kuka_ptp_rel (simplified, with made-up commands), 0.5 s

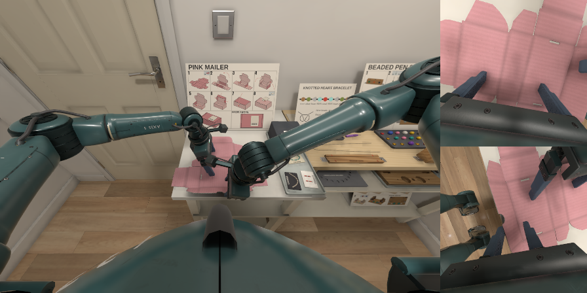R joints 101 25 -119 127 -115 55 22, 348 -28 41, 22 22 -95, 97 -5 22, 41. L joints 80 26 -96 89 -92 66 -27, 476 32 16, 0 -27 -96, -100 0 0, 110. Torso joints 347. Base. Head 0 46. Camera 109 0 476, 70 0 -72, 0 -100 0

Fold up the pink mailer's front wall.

R: PTP_REL {A1 -1.49, A2 8.05, A3 -1.34, A4 -2.39, A5 3.40, A6 -13.34, A7 -10.30}
R: GRIP(40.0)
L: PTP_REL {A1 -0.13, A2 -0.05, A3 -0.06, A4 -0.11, A5 -0.09, A6 -0.12, A7 -0.05}
L: GRIP(110.0)
SET_torso({t1 1.3})
